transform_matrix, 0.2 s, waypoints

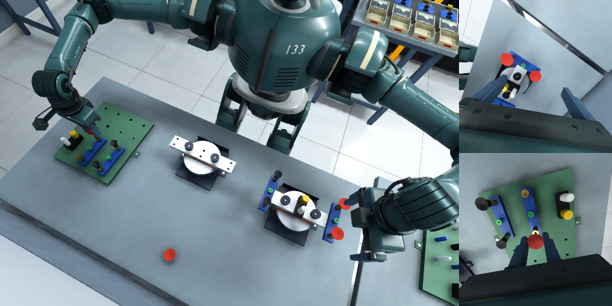R 432 -426 93, -1 -1 -100, 0 -100 1, 29. L 407 346 216, -1 1 -100, 94 33 -1, 110. Base. Camera 629 108 757, -44 -15 -89, -43 90 6
right matrix: 1.000 0.003 -0.014 0.432 0.003 -1.000 -0.013 -0.426 -0.014 0.013 -1.000 0.093; gripper: 0.029
left matrix: -0.334 0.942 -0.010 0.407 0.942 0.334 0.006 0.346 0.009 -0.008 -1.000 0.216; gripper: 0.110
base: 0.000 0.000 0.000

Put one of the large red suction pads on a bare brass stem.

right matrix: 1.000 0.003 -0.013 0.432 0.003 -1.000 -0.013 -0.426 -0.013 0.013 -1.000 0.092; gripper: 0.020
